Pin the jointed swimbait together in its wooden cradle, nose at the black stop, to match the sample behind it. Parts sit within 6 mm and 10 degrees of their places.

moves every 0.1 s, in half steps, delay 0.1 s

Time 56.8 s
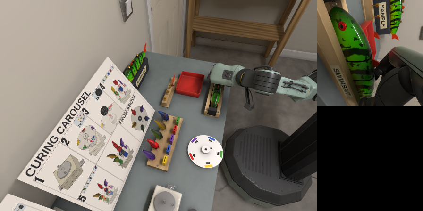C554 R560654398519568571405494531020t519529649i520583650m508552589r487548579e653649377

R500482500e500482500
R500466500e502464500
R500454500e500456500
R502452500e498458500
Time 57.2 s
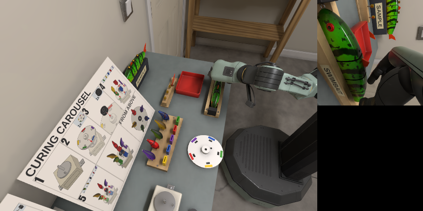C554 R560648398519568571405494531020t519529649i520583650m508552589r487548579e653643376

R500454500e498460500
R500462500e500460500
R500478500e506466501
hold
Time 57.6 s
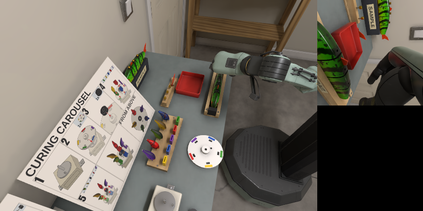C554 R560640398519568571405494531020t519529649i520583650m508552589r487548579e653634377

hold
hold
hold
hold
Rt501499500i500502500
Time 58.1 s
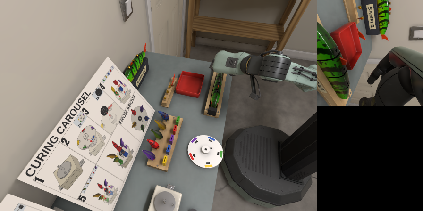C554 R560640398519568571405494531020t519529649i520583650m508552589r487548579e653634377

Rt500490502i499512502
Rt500476502i499523501
Rt500467500i499533498
Rt501474498i500525497
Rt501481497i501517497
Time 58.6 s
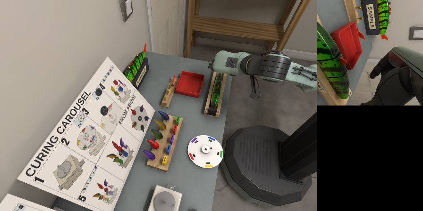C554 R560640398519568571405494531064t519500651i519614651m507552589r487548579e653634377

hold
hold
hold
R475502491491498502500t500508501i500497501
